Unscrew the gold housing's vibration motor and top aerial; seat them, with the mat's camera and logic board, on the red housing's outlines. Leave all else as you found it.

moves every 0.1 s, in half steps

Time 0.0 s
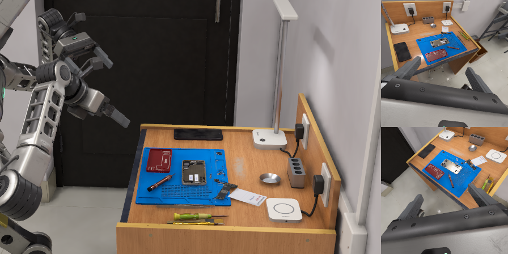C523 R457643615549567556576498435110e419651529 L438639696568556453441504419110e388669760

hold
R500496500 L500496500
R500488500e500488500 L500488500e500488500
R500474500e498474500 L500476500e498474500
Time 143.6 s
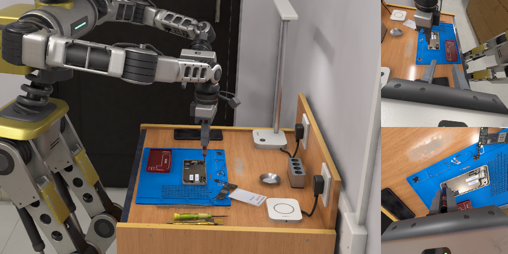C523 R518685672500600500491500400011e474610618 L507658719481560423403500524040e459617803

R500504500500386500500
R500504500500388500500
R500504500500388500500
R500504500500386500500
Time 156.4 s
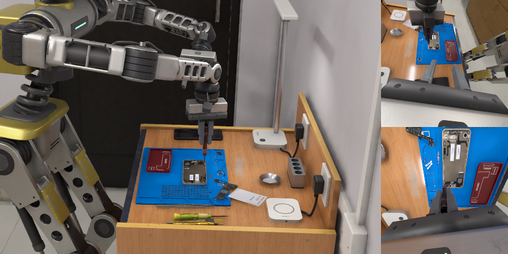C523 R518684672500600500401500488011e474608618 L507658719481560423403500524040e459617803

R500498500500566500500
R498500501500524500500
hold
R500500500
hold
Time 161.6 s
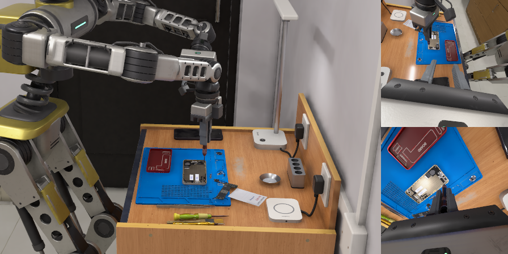C523 R518684672500600500553500585011e474609618 L507658719481560423403500524040e459617803

R500500500500612500500
R500500500500612500500
R500500500500612500500
R500500500500612500500
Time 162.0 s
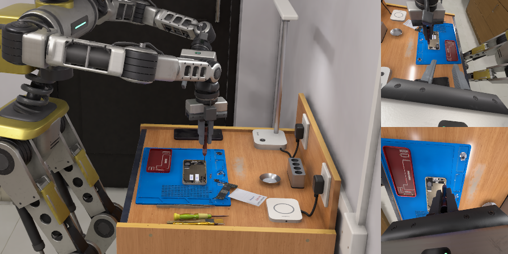C523 R518684672500600500598500518011e474609618 L507658719481560423403500524040e459617803

R500500500500612500500
R500500500500612500500
R500500500500612500500
R500500500500612500500e500492500
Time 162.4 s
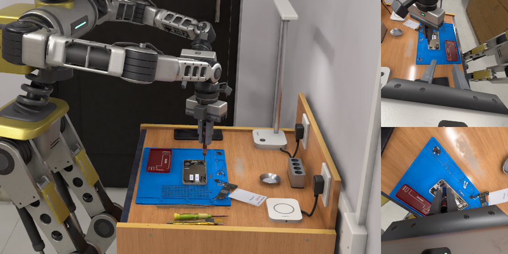C523 R518684672500600500580500440011e474609618 L507658719481560423403500524040e459617803

R500500500500612500500
R500500500500612500500
R500500500500612500500
R500500500500612500500
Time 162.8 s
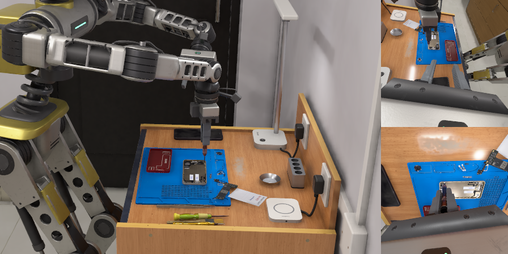C523 R518684672500600500510500400011e474608618 L507658719481560423403500524040e459617803

R500500500500612500500
R500500500500612500500
R500500500500612500500
R500500500500612500500
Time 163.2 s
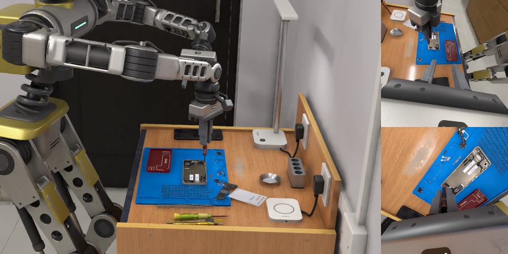C523 R518684672500600500433500425011e474608618 L507658719481560423403500524040e459617803

R500500500500612500500
R500498500500612500500
R500498500500606500500
R498500501500566500500
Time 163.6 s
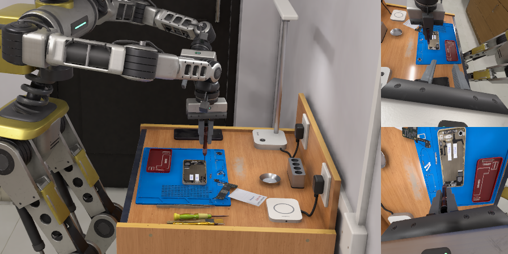C523 R518684672500600500400500497011e474608618 L507658719481560423403500524040e459617803

R500500500500524500500
R500500500
hold
hold
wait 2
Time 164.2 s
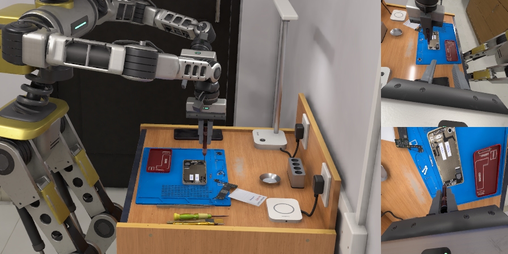C523 R518684672500600500400500508011e474608618 L507658719481560423403500524040e459617803

R500502500
R501504502
R501504502
R500504500500502500500
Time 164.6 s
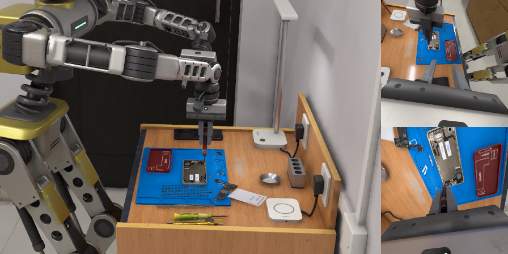C523 R518684672500600500400500508011e474608619 L507658719481560423403500524040e459617803

R500504500
R500504500
hold
hold
R500504500500454500500
